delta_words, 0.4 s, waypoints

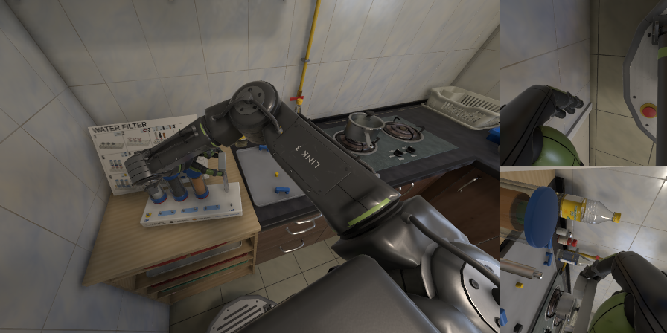R -102 388 401, 86 50 14, -14 -3 99, 75, tips 15 5 125, 24 95 127, 6 95 125, -11 43 56, -22 42 51. L -234 948 -184, 54 61 -59, 69 -71 -10, 96, tips 15 12 123, 21 -106 124, 4 -106 125, -13 -107 122, -28 -104 102. Base. Head -25 45. Camera 1443, 0 71 71, 100 0 0

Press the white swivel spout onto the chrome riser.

R down 40 tipaway 0 close 15t503545491i498481501m500470495r500500500l500500500 L right 0 B500500500 E501500
